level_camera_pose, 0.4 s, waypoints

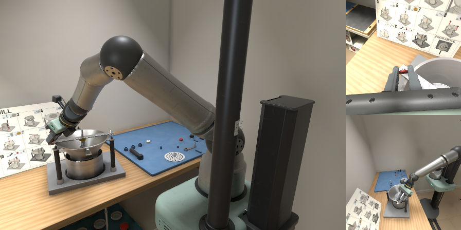R -466 367 851, -67 71 24, 34 0 94, 18. Base. Camera 567, 1 29 96, 100 -2 0
R384592463433571524534500594018 B500500500

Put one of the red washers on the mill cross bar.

R384588463434572523532500595015
